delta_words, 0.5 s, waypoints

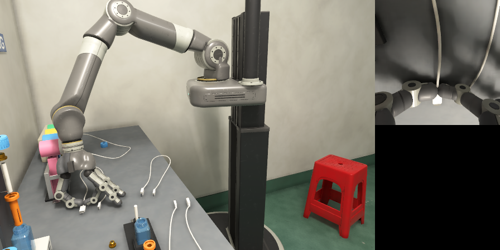R -343 457 710, 11 97 -20, 98 -7 19, 0, tips 0 -12 157, 30 116 164, 0 9 161, -30 109 170. Base. Camera 462, -1 28 96, 100 4 0

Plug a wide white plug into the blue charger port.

R up 17 near 2 tipaway 0t500517490i500491507m500475482r500489506 B500500500
